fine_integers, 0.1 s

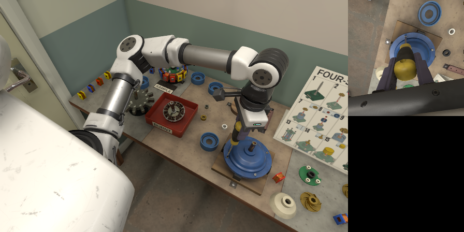R 582 -254 1024, 0 0 -100, 84 55 0, 30. Base. Camera 199 -266 1499, 54 34 -77, 53 -85 -1
58170,-25438,102373,-14937,-27609,-41,2988,0,0,0

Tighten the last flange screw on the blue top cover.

58215,-25416,102823,-13269,-28401,-69,2025,5,15,1
